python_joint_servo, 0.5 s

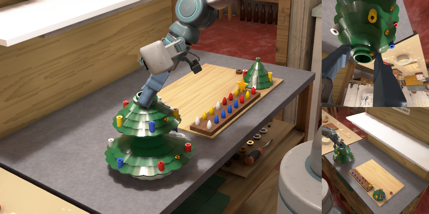R joints -36 -1 128 33 27 -38, 381 328 211, 25 48 -84, -76 64 14, 60. Torso joints 163. Camera -447 891 690, 72 -53 -45, -61 -79 -6
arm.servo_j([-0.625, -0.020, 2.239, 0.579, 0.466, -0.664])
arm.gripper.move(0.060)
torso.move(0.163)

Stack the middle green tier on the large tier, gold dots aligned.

arm.servo_j([-0.635, -0.009, 2.252, 0.563, 0.437, -0.656])
arm.gripper.move(0.051)
